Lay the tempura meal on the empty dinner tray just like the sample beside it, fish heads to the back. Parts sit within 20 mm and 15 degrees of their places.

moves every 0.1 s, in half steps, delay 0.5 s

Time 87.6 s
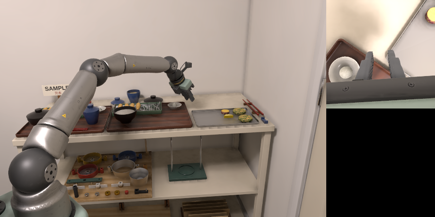C522 R531618558548582532560496420025e434563480

R540498469505526492500
R523498484502514496500
R506500496
hold
hold
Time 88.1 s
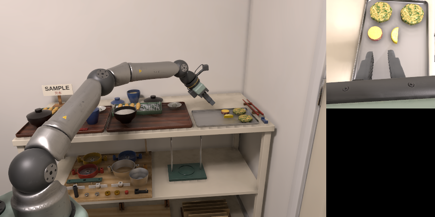C522 R554617541567574511517499401025e441574483

R510514501
R520528500
R530540500500502500500
R532544502
R532546500
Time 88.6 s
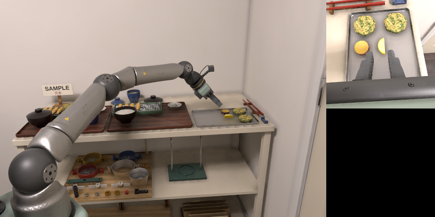C522 R558617538569572506508500400025e443576483

R530538500
R522526502
R512518501500500500497
R506508502500500500496
hold
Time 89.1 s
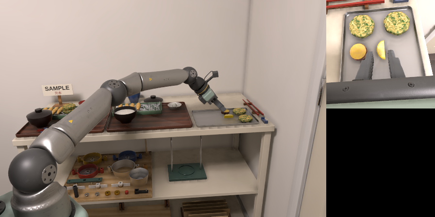C522 R564625539569572505507500400025e450583482

R502502500
hold
R500500498500500500497
R500500498500500500496
hold
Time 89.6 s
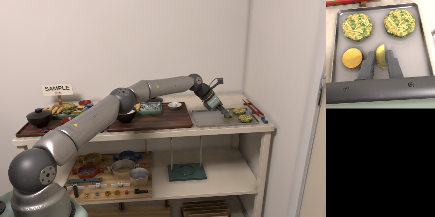C522 R569632539569572505507500400021e457589480

R500500500500500500497
hold
hold
R500496502
R500490502
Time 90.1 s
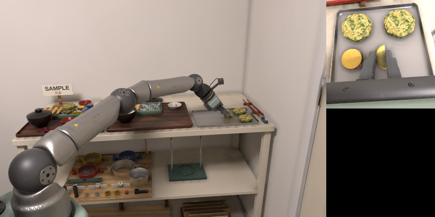C522 R569632539569572505507500400018e457589480

R500482500
R500472498
R500474498
hold
hold
hold
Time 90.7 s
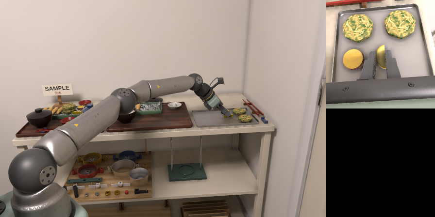C522 R569630539569572505507500400016e458588480

R500478502
R492458503
R461458509
R426472520e413462535
R408484525
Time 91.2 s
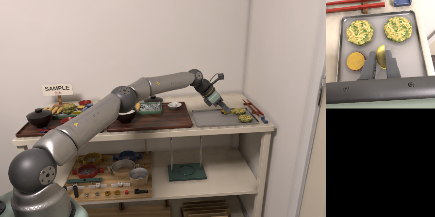C522 R569626539569572505507500400016e458587479

R404494525
R402500525
R402500527
R402500525
R402500525
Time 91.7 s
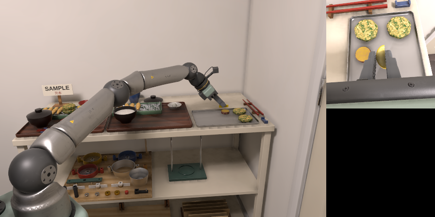C522 R560618541569572505507500400016e449580482

R402502527e419500508
R404502527e423504504
R402500527e428502500
R402500525e430502497
R402500527e434504495
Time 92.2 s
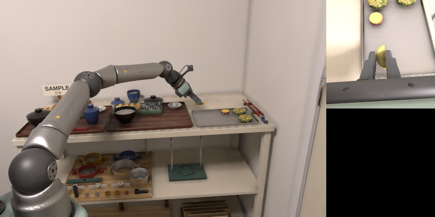C522 R531618549569572505507500400016e418573488

R404502525e438506495
R410508523
R422520520
R449534514
R475544508
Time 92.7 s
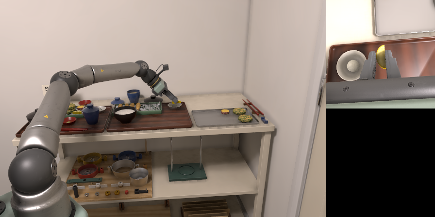C522 R503618556569572505507500400016e397574488

R492536503
R498520500
R500510500
R500504500500500500505
R500502500
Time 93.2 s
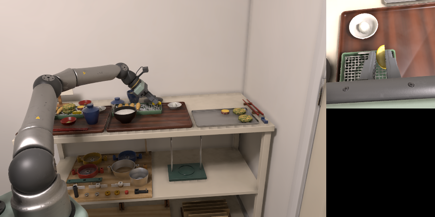C522 R483623561569572505507500400016e386578487

hold
hold
hold
hold
R500476500
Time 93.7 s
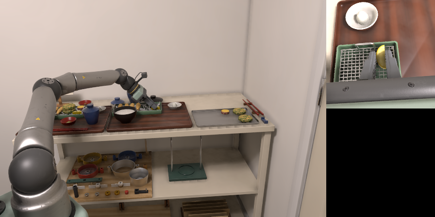C522 R483628561569572505507500400021e386579488

R506454498500498500500
R531448492500492500500
R561456487500484500526
R584474482500476502500e545456491
R596492479500472502500
R600500478498472502500
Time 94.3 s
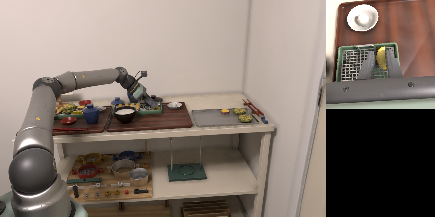C522 R483623561569572505508500400021e386576487

R598500477500472500500
R598500479500472500500
R598500479500470502500
R598500477500470502500
R596500477500472502500
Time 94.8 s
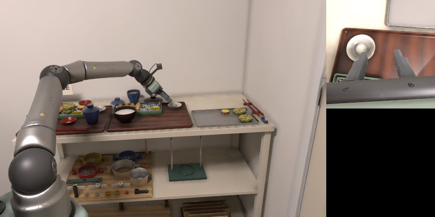C522 R506617556566573519529499404047e401564484

R598500479500472502500
R598500477500470500500e611500460
R594498477500472500500
R588500481500474502500
R571500483500478502500
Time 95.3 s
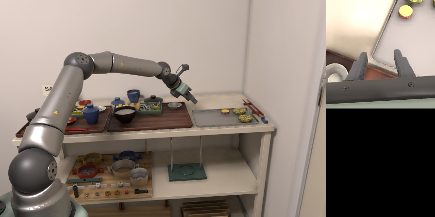C522 R533617550557574536554499416047e429554476

R549500488500484500500
R524500496
hold
R498500500
hold
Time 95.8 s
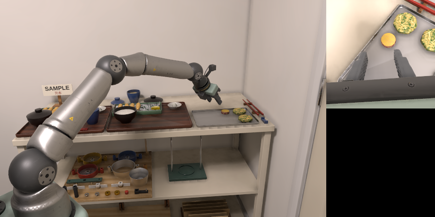C522 R556617545547574548572500430047e452557468

R502502502
R505514508
R511526515
R518538521
R522546524
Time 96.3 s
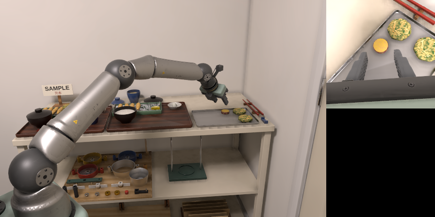C522 R561617544544574550575500434047e460560465

R520548524
R518538523
R515528515
R507518509502500500497
R504508506502498500496
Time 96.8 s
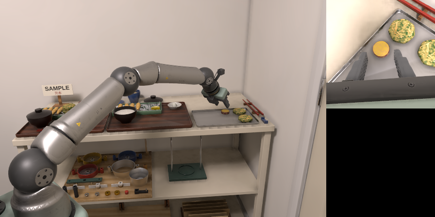C522 R564623548545574550575500434047e463566467

hold
R502502500500500500500
hold
R500502500500500500497
R500500500500500500496
